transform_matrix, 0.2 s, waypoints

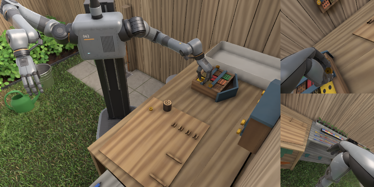R 451 -260 354, 0 1 -100, 94 34 1, 96, tips 17 -13 122, 29 106 123, 6 107 125, -18 107 121. L 210 625 117, 1 -2 -100, -70 -71 1, 17, tips 17 -29 123, 25 -63 125, 6 -63 124, -14 -42 56. Base. Camera 1196 233 946, -73 -1 -68, 3 100 -5
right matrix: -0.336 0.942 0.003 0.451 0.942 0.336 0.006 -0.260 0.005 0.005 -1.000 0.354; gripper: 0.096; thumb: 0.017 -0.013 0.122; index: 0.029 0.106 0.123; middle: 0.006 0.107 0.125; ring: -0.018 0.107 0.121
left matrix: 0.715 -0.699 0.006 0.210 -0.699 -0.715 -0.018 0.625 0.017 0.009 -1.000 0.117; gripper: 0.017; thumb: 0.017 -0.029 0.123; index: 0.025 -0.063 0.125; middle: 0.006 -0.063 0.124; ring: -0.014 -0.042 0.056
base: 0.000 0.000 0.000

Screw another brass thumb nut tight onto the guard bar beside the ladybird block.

right matrix: -0.336 0.942 0.003 0.451 0.942 0.336 0.007 -0.260 0.005 0.005 -1.000 0.354
left matrix: 0.715 -0.699 0.006 0.209 -0.699 -0.715 -0.018 0.624 0.017 0.009 -1.000 0.113; gripper: 0.003; thumb: 0.018 -0.044 0.119; index: 0.024 -0.055 0.122; middle: 0.006 -0.056 0.121; ring: -0.013 -0.042 0.057
